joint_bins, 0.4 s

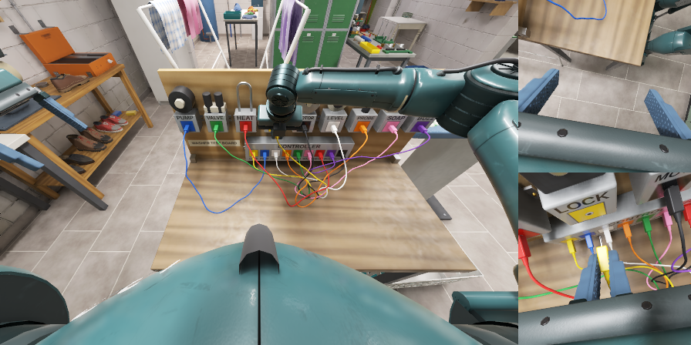R joints 97 21 -98 93 70 -79 78, 556 -57 213, 45 -4 -89, -7 -100 1, 12. L joints -6 128 -8 96 -25 76 83, 380 402 324, 0 -44 -90, -100 0 0, 110. Torso joints 419. Base. Head 0 49. Camera 108 0 544, 66 0 -75, 0 -100 0

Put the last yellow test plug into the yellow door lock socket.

125 128 125 125 116 139 121 0 128 128 128 128 128 128 128 255 128 128 128 128 128 128
